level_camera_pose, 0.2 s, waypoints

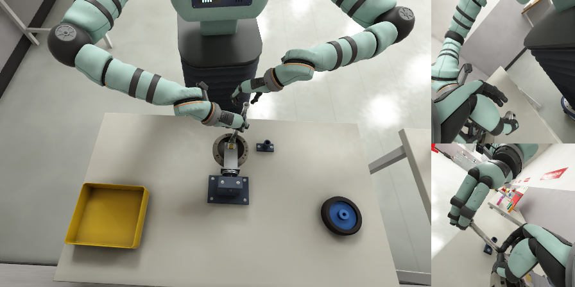R 72 611 346, 25 96 14, 93 -20 -30, 0, tips 14 28 90, 16 43 89, 5 37 53. L 98 587 434, -9 100 0, 100 9 -1, 37, tips 13 -15 104, 18 -63 106, 4 -64 105. Base. Camera 720, 1 90 43, 100 -1 0
R518653337525596514593480470000t500500500i500500500m500500500 L524647358491600500600509499037t500500500i500500500m500500500 B500500500

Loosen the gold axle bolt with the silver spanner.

Rt501505498i500499500 L524650358490600500600510499037t500500499m500499500
